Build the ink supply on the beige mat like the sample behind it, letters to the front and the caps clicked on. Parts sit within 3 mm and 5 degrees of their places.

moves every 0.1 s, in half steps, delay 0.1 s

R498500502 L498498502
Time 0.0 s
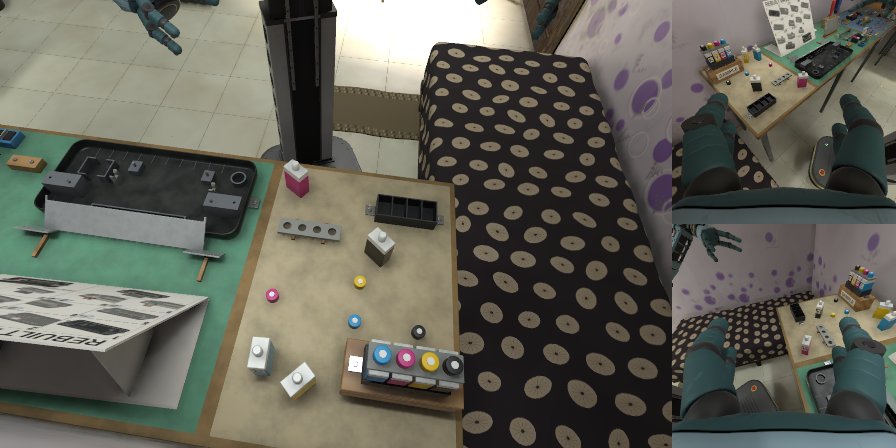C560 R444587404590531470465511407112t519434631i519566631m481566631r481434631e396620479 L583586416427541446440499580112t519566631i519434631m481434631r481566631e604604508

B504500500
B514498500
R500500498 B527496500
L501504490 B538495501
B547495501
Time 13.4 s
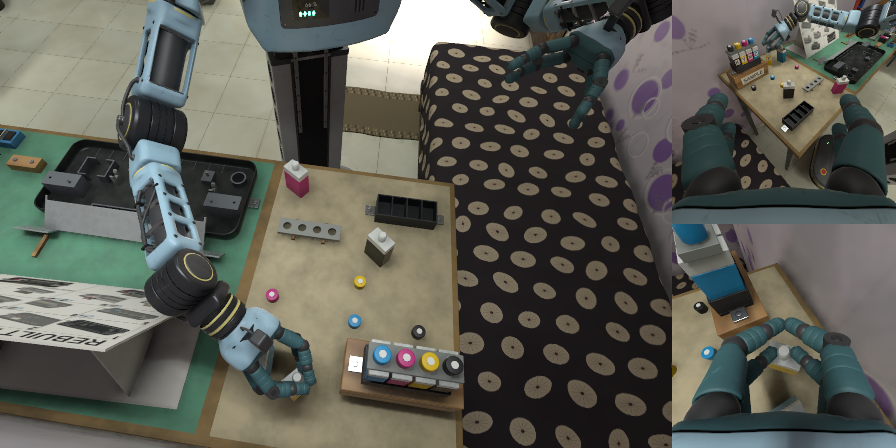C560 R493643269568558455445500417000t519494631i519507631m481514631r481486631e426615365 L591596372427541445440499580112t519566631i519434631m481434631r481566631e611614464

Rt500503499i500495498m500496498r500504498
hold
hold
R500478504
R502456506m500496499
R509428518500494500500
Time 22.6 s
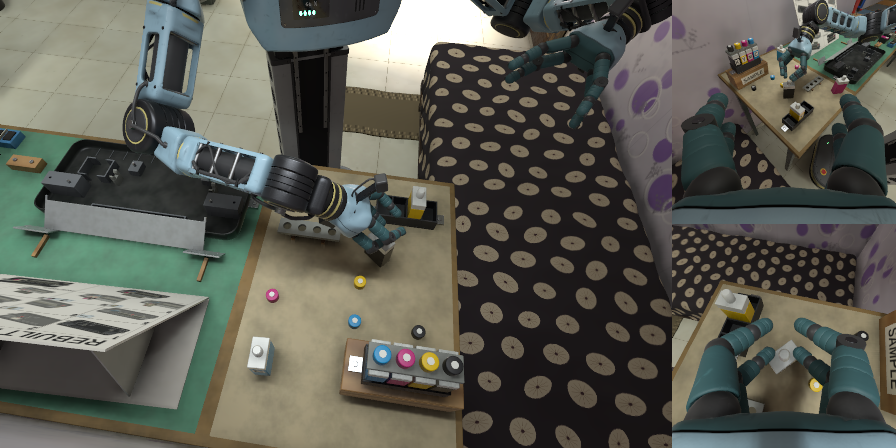C560 R530640332575565508511500401021t519481630i519518630m481518630r481482630e426620370 L591596372427541445440499580112t519566631i519434631m481434631r481566631e611614464

R498516500
hold
R498504502
hold
Rt500506500i500496500m500496500r500505500
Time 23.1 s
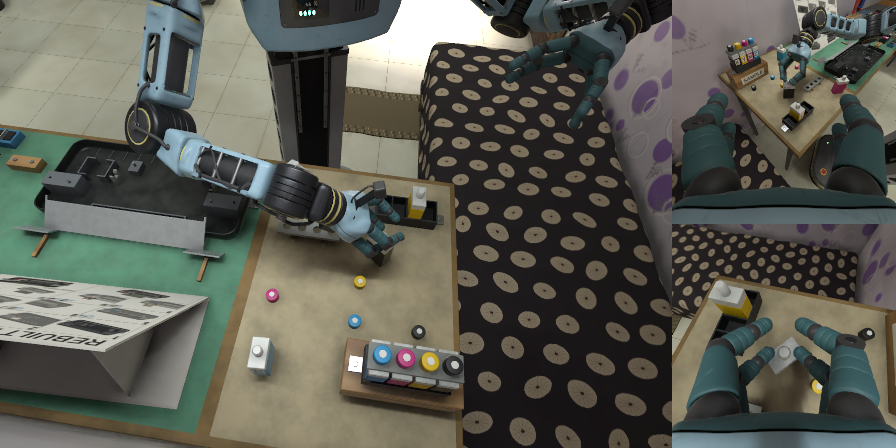C560 R530643332575565508511500401022t519481631i519519631m481519631r481481631e426621370 L591596372427541445440499580112t519566631i519434631m481434631r481566631e611614464

hold
Rt500506500i500496500m500495500
Rt500506499i500496500m500495500r500505500
Rt500506500i500496500m500495500r500505500
Rt500505500i500496500m500501500r500499500
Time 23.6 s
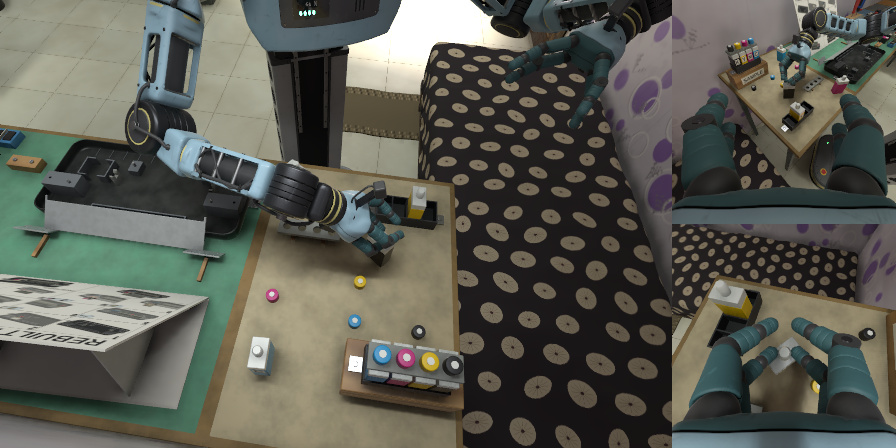C560 R530643332575565508511500401009t519489631i519514631m481515631r481486631e426621370 L591596372427541445440499580112t519566631i519434631m481434631r481566631e611614464

Rt500505500i500496500r500499499
Rt500505500i500496500
Rt500503500i500496501
Ri500496500
Ri500495500r500499500
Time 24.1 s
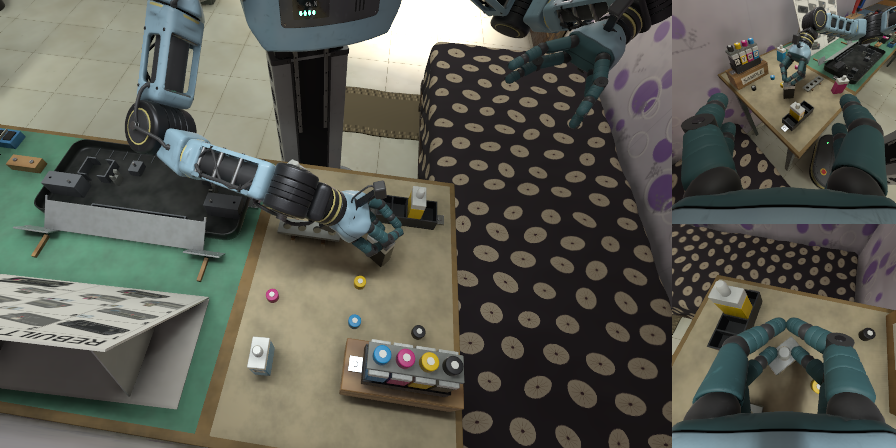C560 R530643332575565508511500401000t519495631i519509631m481516631r481485631e426621370 L591596372427541445440499580112t519566631i519434631m481434631r481566631e611614464

Rt500503498i500496498m500496498r500503499
Rt500505498i500495497m500494498r500505499
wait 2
R500480504500502500500i500495498
R506460508500506500500
R517440515500516500500
